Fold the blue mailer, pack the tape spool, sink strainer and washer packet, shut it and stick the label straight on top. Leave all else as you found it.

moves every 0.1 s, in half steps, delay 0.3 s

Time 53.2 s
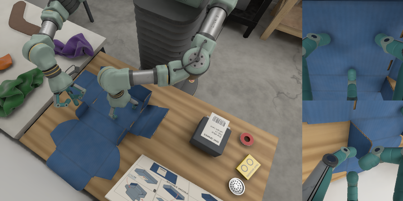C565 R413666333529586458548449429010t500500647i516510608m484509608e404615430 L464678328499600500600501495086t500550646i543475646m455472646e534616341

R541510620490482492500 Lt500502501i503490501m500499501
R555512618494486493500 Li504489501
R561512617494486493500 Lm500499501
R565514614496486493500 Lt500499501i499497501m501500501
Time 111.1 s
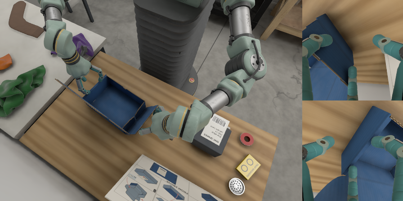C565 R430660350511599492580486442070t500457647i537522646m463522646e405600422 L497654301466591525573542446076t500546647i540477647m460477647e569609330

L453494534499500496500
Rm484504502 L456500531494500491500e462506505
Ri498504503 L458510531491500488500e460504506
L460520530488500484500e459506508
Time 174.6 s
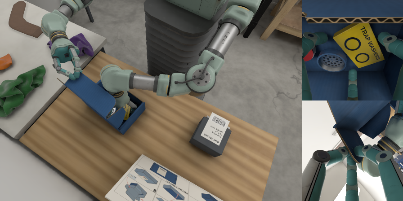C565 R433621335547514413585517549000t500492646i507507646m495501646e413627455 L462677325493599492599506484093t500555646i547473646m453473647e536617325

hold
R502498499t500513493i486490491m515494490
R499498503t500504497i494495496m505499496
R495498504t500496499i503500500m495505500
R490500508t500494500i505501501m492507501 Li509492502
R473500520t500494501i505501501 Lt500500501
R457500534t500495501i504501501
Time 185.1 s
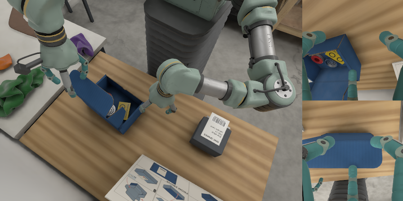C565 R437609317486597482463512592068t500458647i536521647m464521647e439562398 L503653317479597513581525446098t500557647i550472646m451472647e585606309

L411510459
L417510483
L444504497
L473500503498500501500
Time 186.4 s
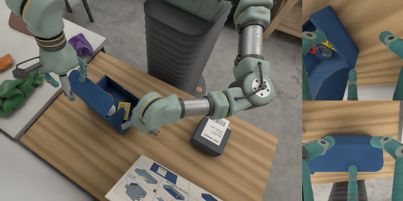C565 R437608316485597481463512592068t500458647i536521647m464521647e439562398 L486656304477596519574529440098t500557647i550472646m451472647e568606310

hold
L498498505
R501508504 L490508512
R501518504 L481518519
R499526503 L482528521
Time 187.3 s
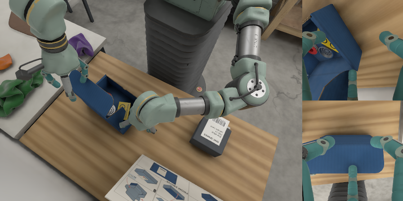C565 R436612317485597481463512592068t500458647i536521647m464521647e438564398 L483660306477596519574529440098t500557647i550472646m451472647e565609311

R539578550526500478500m499500500
R536584547526500478500m498500500
R533582544521500482500 Lm500502501
R533578544508500493500e473556514 Li499502502
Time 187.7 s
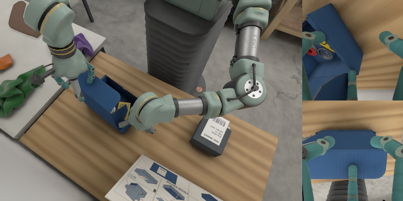C565 R441621323491599489463507593068t500458647i536521647m465521646e435569399 L483662307475595519574531440099t500557647i549470646m450470646e566610311

R533572544495500504500m499500500e461556529 Li498503502m499503501
R529566541482500515500
R526562537474500522500 Lm498504501
R522556531472500523500 Li498504502
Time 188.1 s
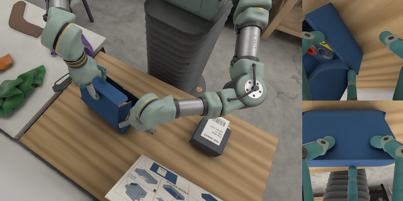C565 R447635330499600500464500593069t500458647i537521647m463522646e431578400 L483662306475595520574532440099t500557647i551470645m452470646e566610311

R517550524475500519500m503499501
R513544519478500516500t500501500i497500499m502499500 Lm499504501
R510540516481500513500t500506499i491497498m509496499 Li498504502
R509534514484500510500m511495498 Lm499504501
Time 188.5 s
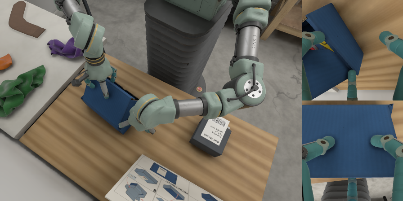C565 R452645336488598486463509593073t500458647i538521647m459523647e425584407 L483662306475595520574532440099t500557647i550470646m451470646e565610311

R508530512489500506500t500506499i491497499 Li498504502
R508526512495500504500t500506499i491497499m511494498
R508522510497500503500t500507499i489496499m511494498 Lm498504501
Rt500508499i488495498m512493498 Li497504502
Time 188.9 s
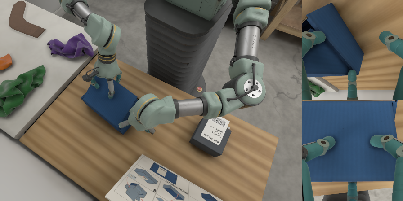C565 R453651339480595475462516591070t500460646i537520646m459523647e423588409 L483662306475595520574532440099t500557647i550471646m451471646e565610311

R504506505
R501502504t500504499i493499499m509495498
Rt500502500i497502500m506496499 Lm498504501
Rt500501500i499503501m505497500
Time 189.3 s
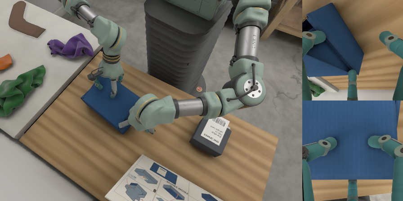C565 R454654340478594473462518591064t500462646i533516646m461523647e423590409 L483662307475595520574532440098t500557647i550471647m451471646e565610311

R499502503503500497500t500499500i500504501m503498500
R501504502512500492500i501504501
R501506504520500484500m503498499
R501508504527500480500i501505501
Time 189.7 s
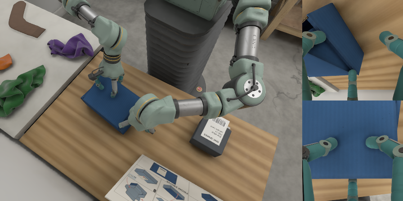C565 R455654340478594473462518591063t500462646i532515645m461523647e423590409 L483662307475595520573532440098t500557647i550471647m451471647e565610311

R501508504528500477500
R501508504526500478500
R501508504524500479500
R501510504524500479500t500500501m503498500
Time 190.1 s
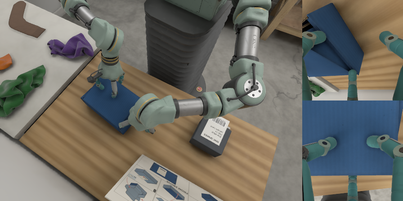C565 R455655341486598483463511592068t500461646i535516646m458524647e424590408 L483662307475595520573532440098t500557647i550471647m451471647e565610311

R501512504524500479500 Li497504501
R499518503526500478500t500497500i500503500
R499524503526500478500m501499500 Lm497504501
R498526501519500483500
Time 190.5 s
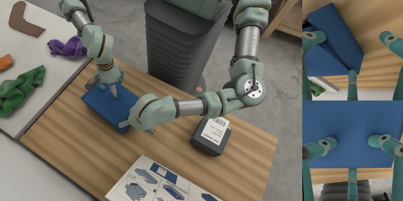C565 R456657342498600498464501593066t500461646i535518646m462522646e426591405 L483662307475595520573532440098t500557647i550471647m451471647e565610311

R500526500511500490500
R501524502 Li497504501
hold
R499524504
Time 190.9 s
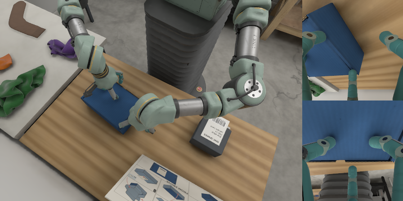C565 R456659342509599511464493593066t500460646i535520645m463521647e429593402 L483662307475595520573532440098t500557647i549471647m451472647e565610311

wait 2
R499520504 L499522503m499503500
R499508504e503504497 L499510503e491500505
R499490504e503488497 L499492503e491484505
R499468504e503468497 L501470502e493464505
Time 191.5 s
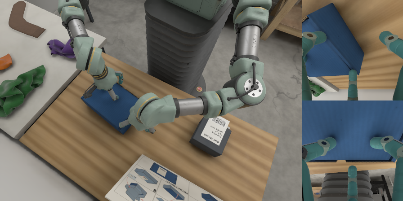C565 R456659342509599511464493593066t500461645i535521645m463521647e429593402 L483662307475595520573532440098t500557647i549472647m450472647e565610311

R501446504e503450497 L501448502e494446502
R502434506t500499501i501501501e503440497 L502434506i501499500m501499500e494438500
R503434508e503442497 L504434505i502497499m501497500e494440500
R502508506e507504495 L502506506500500500500e494500506
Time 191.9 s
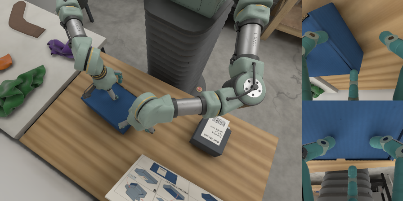C565 R456656342510599513463492593068t500459646i536520646m463521647e429588402 L482658306477595519574530440096t500557647i547475648m449475647e565606312

Re506532494 Lm501498500e493528505
Re504546494 Le492544503
hold
R501490502
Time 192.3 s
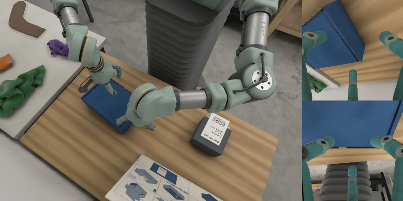C565 R457653343510599513463492593069t500458647i537521647m463521647e429585402 L483656307477595519574530440097t500557647i549472647m450472647e565602312

R502490506 L503490503
R501484504e505490496 L503484503i500499500e494488502
R501470502e504474494 L501470504e494474502
R500452500e504458494 L501452502e494456500
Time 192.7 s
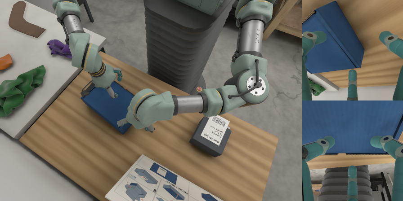C565 R456654342510599513463492593069t500458647i537521647m463521647e429587402 L482656307477595519574530440098t500557647i549472647m451471647e565604311

R501442502e505450496 L501444502e494450500
R501444504e503452497 L501444504e494450500
R501450504e503456497 L501450504e492456503
R501452504e505456496 L501450504e492454503
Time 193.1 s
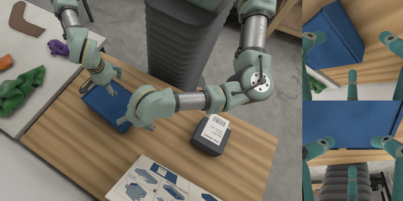C565 R456647342510599513463492593069t500458647i537521647m463521647e429581402 L483650307477595519574530440098t500557647i549471647m451471647e565598311

R501458504e505458496 L501456502e493456505
R501470502 L499468503e493466505
hold
L501498504
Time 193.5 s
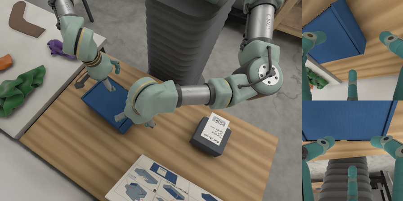C565 R456639342510599512463492593069t500458647i537521647m463521647e429572402 L483641307477595519574530440098t500557647i549471647m451471647e565590311

hold
hold
hold
R494498496497514503500t500502500i498499500m502499500 L527500510487514511500t500498500i499501500m501501500
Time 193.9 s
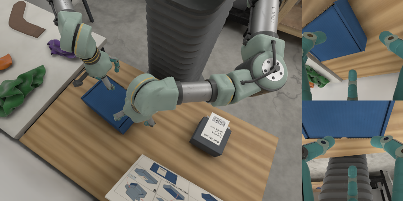C565 R456638342510599513463492593069t500458647i537521647m463521647e429571402 L483640307477595519574530440098t500557647i549471647m451471647e565588312

R487500488491530505500t500511500i491495500m509495500 L555508517472528523500t500490500i492505500m508505500
R482504479490542508500t500513500i489494500m510494500 L578514523462540531500t500488500i490506500m510506500
R483504476488544508500t500513500i489494500m511494500 L585514525459542534500i490506500m510506500
R483506476488544508500t500506500i495497500m506497500 L585512525461542533500t500490500i490506500m510506500
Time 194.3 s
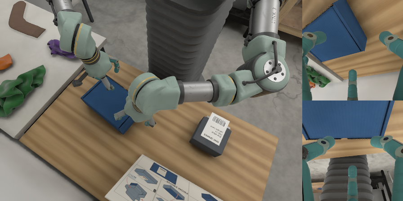C565 R455638341509599510470493595064t500461647i535520647m465520647e429571402 L486641307473595515569529434093t500554647i547472647m452472647e571589311

R481508477488544508500t500504500i495497500m505498500 L583514525461542533500t500489500i490506500m510506500
R479508476488544508500t500503499i497498499m503498499 L582514526460542531500t500488500i489506500m511506500
R479506476488544508500t500510497i489493496m510494496 L582516526458542532500t500498500i498501500m502501500
R481506477488544508500t500501500i499499500m502499500 L581514524456542531500t500494498i493504498m508504498
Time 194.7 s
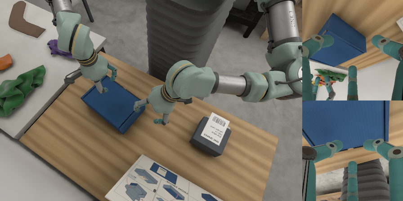C565 R452639336506600502496499600041t500473647i525515647m475515647e428574403 L500643311457590500544522413065t500541647i535480647m464480647e595594313

R481506477488544508500 L583516524454538527500t500496500i497502500m503502500
R481506477488544508500t500495501 L582514526449534524500t500495499i495503499m506503499
R481506477487542507500 L577514526448530521500t500491498i489507497m511506497
R483504483491534505500t500499500 L561512523457524515500t500499500i498501500m502501500
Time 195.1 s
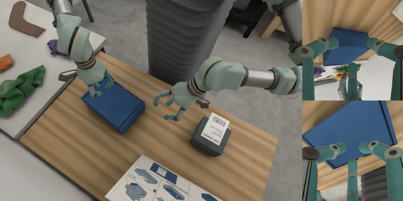C565 R449641331501600494522506597031t500476646i520512646m479512646e429576403 L513646315441580491519503402049t500533646i528484646m472484646e619596320

R488502490493524505500 L544508516468518511500t500494499i493504498m507504498
R491500493495516504500 L531504510477512508500t500503502i505497502m495498502
R494502494495514504500 L525504510481510507500t500502501
R494500494496514501500 L523504511483510506500i505497502e532512529
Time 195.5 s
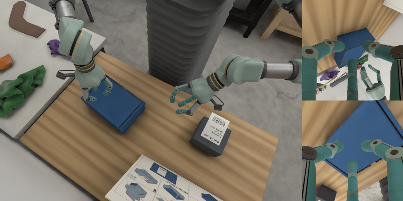C565 R446642327495599489542512590036t500474646i522513647m478513646e430578402 L524648318431570480505477403036t500528645i522487645m478487645e634594328

R494500494496514501500 L526504512483510506500e536530542
R494500494494516502500 L528504513482510509500e542546559
R494500494495516504500 L532504512477510508500e544546565
R493500492495518504500 L536506511476512509500e546542571
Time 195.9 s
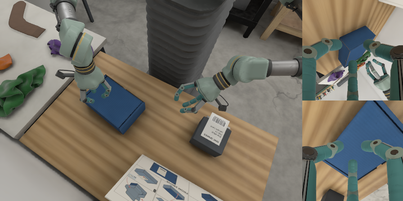C565 R444643326493599487549515586035t500474647i522513647m478513646e430579402 L528649319427565478500467406043t500530646i526485647m474486647e640595333

R493500492495518504500 L538506510474512509500e543532567
R493502492495518504500 L540508511472512510500e544524569
L548510515466514512500e548518576
L557512518460518514500e552512586
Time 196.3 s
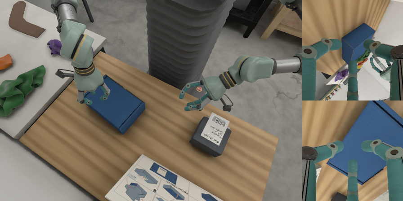C565 R443643324490598485557518580036t500474647i522513647m478513646e431579401 L534650321422557475495454411043t500530646i526485647m474485647e648601345

L567516521452518515500e552518605
L576516524443514514500e550524622
L581518524436508512500
L583518525434506513500
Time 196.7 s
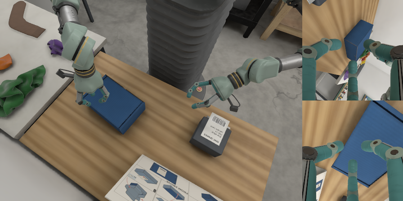C565 R443644323488598484561520577036t500474647i522513647m478513646e432580400 L542652323416545472491436424044t500530647i526485647m474485647e657604359

L581518524434508513500e522516603
L579518525434508513500e513508578
L578518523433508513500e507508555
L577518519434508513500e500512536
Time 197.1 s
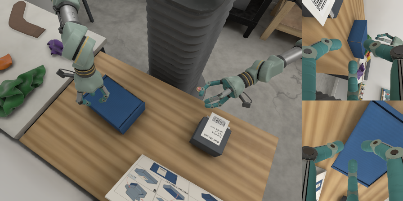C565 R443643323488598484561520577036t500474647i522513647m478513646e432580400 L556655327411527462493412453044t500530647i526485647m474485647e663608381

L569520509445506511500e494512508
L555520493460504508500e490512483
L537524472477502506500e487510458
L525526457e484510444
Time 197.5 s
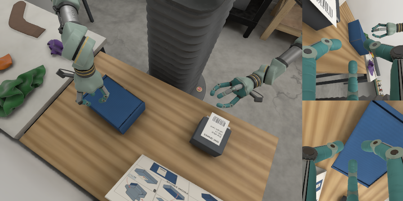C565 R443644323488598484561520577036t500474647i522513647m478513646e432580400 L570658329408506460498401490044t500530647i526485647m474485647e663609389

L515520459
L508510476
hold
hold
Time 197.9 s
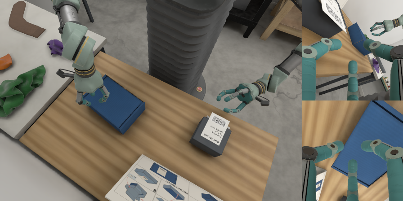C565 R443644323488598484561520577036t500474647i522513647m478513646e432580400 L575663324408500461500400500044t500530647i526485647m474485647e661611382

hold
hold
hold
hold
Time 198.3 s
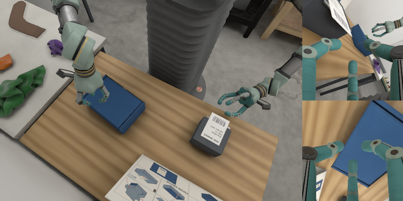C565 R443643323488598484561520577036t500474647i522513647m478513646e432580400 L576663322408500461500400500044t500530647i526485647m474485647e661611381

R498498501 L498498501
hold
hold
hold
L486502479t500499500i498501500m502500500e489504470
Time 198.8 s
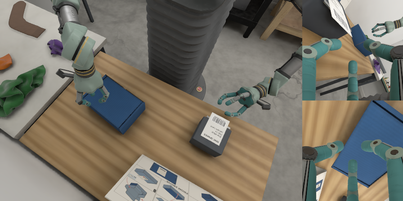C565 R442644323487598484561520577036t500474647i522513647m478513646e432580400 L575664322408500461500400500044t500530647i526485647m474485647e661611381

L472506457t500495500i495503500m505502500e477512453
L461504439e471518442
R501498502 L461502439t500495500i495503500m504503500e470516447
L471498453t500495500i495503500m504503500e478508455
L478496468t500495500i495503500m504503500e483502464
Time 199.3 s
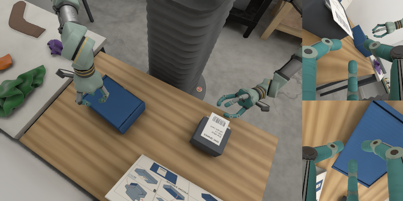C565 R442643323488598484561520577036t500474647i522513647m478513646e432580400 L573664318408500461501400500038t500527647i523486647m476486647e658613375

L487494481t500495500i495503500m505502500e489500476
R499496504 Lt500495500i495503500m505502500e495500485
L497494499t500495500i495503500m505502500
Lt500495500i495503500m505503500
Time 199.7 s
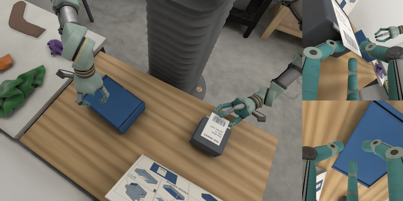C565 R443644322488598484561520577036t500474647i522513647m478513646e432580400 L568665309408500461500400500026t500521646i518490647m481489647e655614368

L499492503t500495500i495503500m505503500
Lt500495500i495503500m505503500
Lt500495500i495503500m505503500
Lt500495500i494504499m505503500
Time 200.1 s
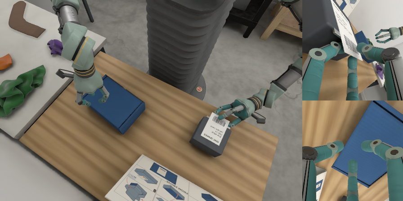C565 R443643322488598484561520577036t500474647i522513647m478513646e432580400 L567664309408500461500400500014t500515647i512493647m486492647e655613367

Lt500495500i494504499m505503499
Lt500499500m505503499
Lt500497498i495504497m505503497
L498496501t500492495i490508492m511507493
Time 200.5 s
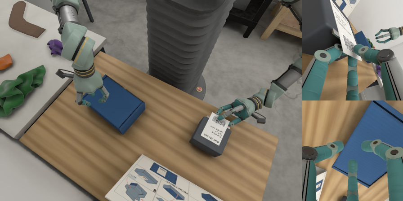C565 R443643322488598484561520577036t500474647i522513647m478513646e432580400 L567664309408500461500400500003t500510647i507495647m491495647e655613368

Lt500487492i484511487m516510488
Lm517510488
Lt500487493e497492486
Li485511489e496482472
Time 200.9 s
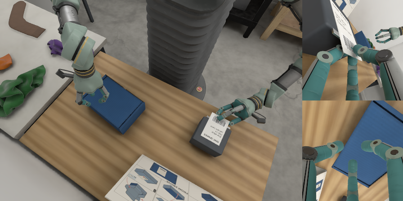C565 R442644322488598484561520577036t500474647i522513647m478513646e432580400 L567664309408500461500400500000t500509646i505495647m493495647e655613367

Lt500488494e495476462
Le493474458
Le492476458
Le492476458
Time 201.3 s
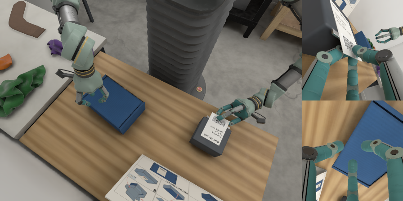C565 R443643323488598484561520577036t500474647i522513647m478513646e432580400 L567664309408500461500400500000t500508646i504495646m493496646e655611364

Le490476459
Le488480462
Le487480464
L501494504e489482470
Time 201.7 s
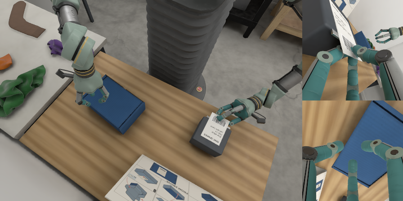C565 R442644323488598484561520577036t500474647i522513647m478513646e432580400 L567664308408500461500400500000t500508646i504496646m493496646e654607357

L506486511e496478478
L510476517
L516466526
L518458534
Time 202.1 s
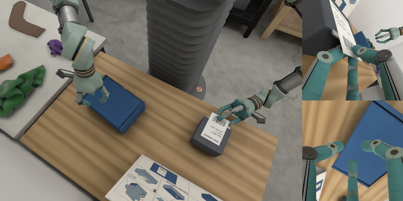C565 R443643322488598484561520577036t500474647i522513647m478513646e432580400 L567664309408500461500400500000t500508646i504496646m493496646e652603352

L520446538
L517442543
L504442541
L480452539498502501500
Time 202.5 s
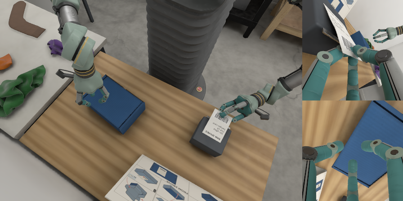C565 R443643322487598484561520577036t500474647i522513647m478513646e432580400 L570659312408500460500400500000t500508646i504496646m493497646e655595350

L439464532498506501500
L404476530498508501500
L382482525499510503500
L373486526499512503500
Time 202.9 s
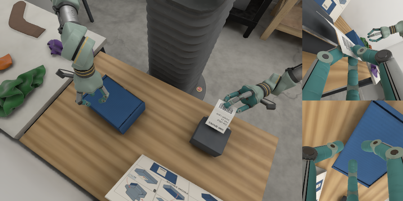C565 R443643323488598484561520577036t500474647i522513647m478513646e432580400 L570650319408500461500400500000t500508646i504496646m493497646e656588348

L371486525498512501500
L371486525498510501500
L371488525498510501500
L371492525498508501500
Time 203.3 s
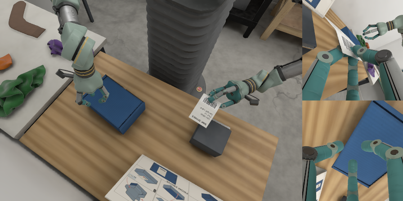C565 R443644322488598484561520577036t500474647i522513647m478513646e432580400 L550647323406499466501400501000t500508646i504496646m493497646e653599350

L371498525
L371504525
L371508525
L372508527e396610537
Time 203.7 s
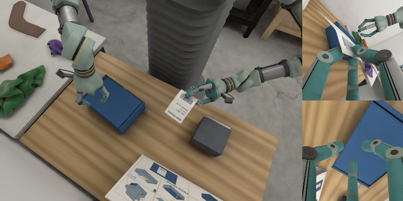C565 R443643322487598484561520577036t500474647i522513647m478513646e432580400 L527646326404498471502400502000t500508646i504496646m493497646e644616351

L372508527e389596527
L372508527e382572504
L370510527
L373510526
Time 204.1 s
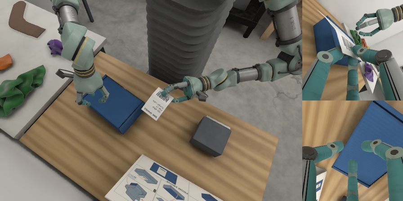C565 R443643322488598484561520577036t500474647i522513647m478513646e432580400 L505648330404498472502400502000t500508646i504496646m493497646e627635357

L382510527
L393510528
L405510532
L414510533
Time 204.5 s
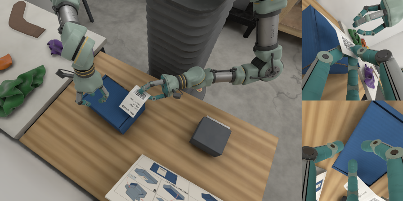C565 R442644322488598484561520577036t500474647i522513647m478513646e432580400 L483649333404497472502400502000t500508646i504496646m493497646e607643355

L421510535
L430508531
L454504521
L479500512
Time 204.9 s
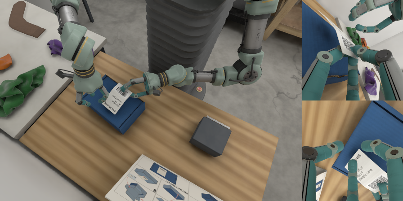C565 R442643323488598484561520577036t500474647i522513647m478513646e432580400 L466652338404498472502400502000t500508646i504496646m493497646e591647356

hold
hold
hold
hold
